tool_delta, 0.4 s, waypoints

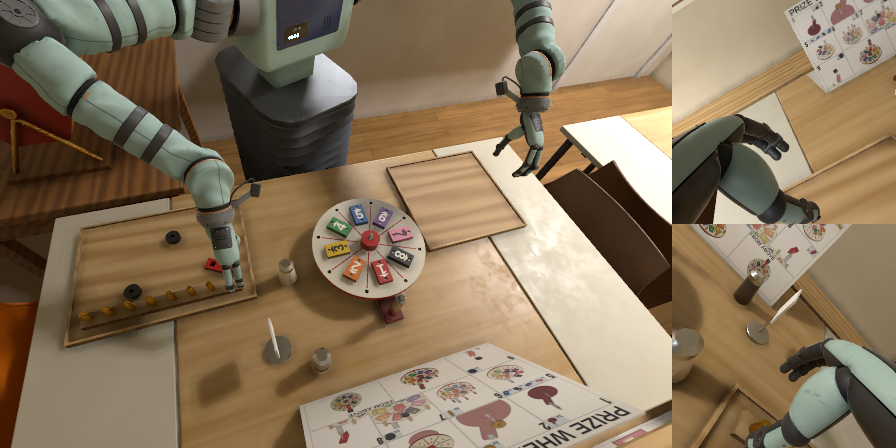R -163 604 283, 0 100 0, 21 0 -98, 66, tips 12 0 104, 18 79 105, 3 79 105. L 435 513 530, -27 96 -13, -41 1 91, 57, tips 13 -4 104, 18 -74 105, 4 -74 105. Base. Camera 706, 5 83 55, 100 -7 0

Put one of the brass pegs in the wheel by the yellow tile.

R473499519499499507499t500500500i500500500m500500500 L500500500500500500501t500500500i500500500m500500500 B500500500
